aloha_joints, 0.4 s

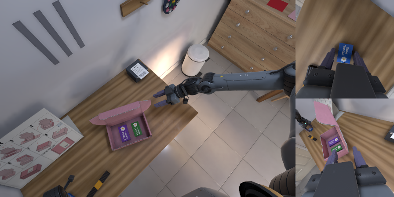R joints 67 58 -116 97 -5 22 61, 443 -168 201, 17 81 -56, 93 -32 -17, 50. L joints -33 11 17 98 -4 -79 123, 154 472 19, -22 26 -94, 77 64 0, 60. Torso joints 579. Base. Camera 212 -21 927, 34 -14 -93, -38 -93 0
[-0.569, 0.190, 0.304, 1.718, -0.066, -1.382, 2.139, 0.63, 1.176, 1.013, -2.017, 1.693, -0.091, 0.386, 1.068, 0.53, 0.579, 0.000, 0.000, 0.000]

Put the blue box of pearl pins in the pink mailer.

[-0.568, 0.186, 0.308, 1.712, -0.066, -1.369, 2.135, 0.33, 1.176, 1.013, -2.017, 1.693, -0.091, 0.386, 1.068, 0.53, 0.579, 0.000, 0.000, 0.000]
